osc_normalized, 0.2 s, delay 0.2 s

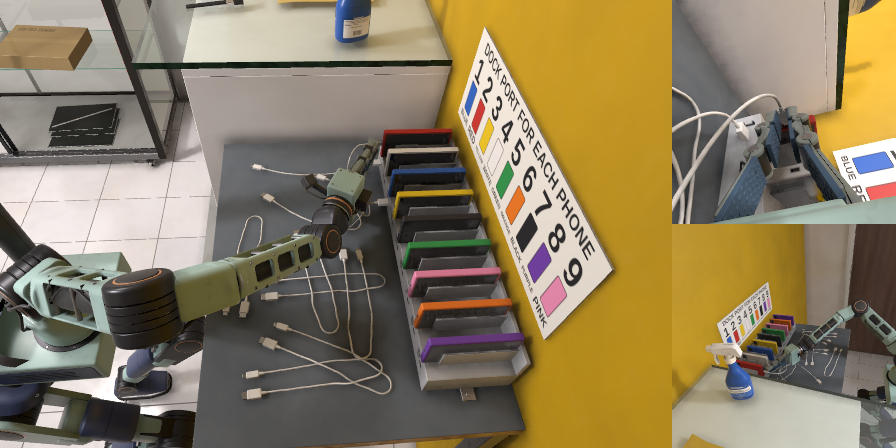R 684 274 90, 49 87 0, 0 0 100, 11. Base. Camera 503 -477 802, 9 61 -79, 99 -10 4

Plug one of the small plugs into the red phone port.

[0.000, 0.000, 0.000, 0.000, 0.000, 0.000, 1.00, 0.000, 0.000, 0.000]
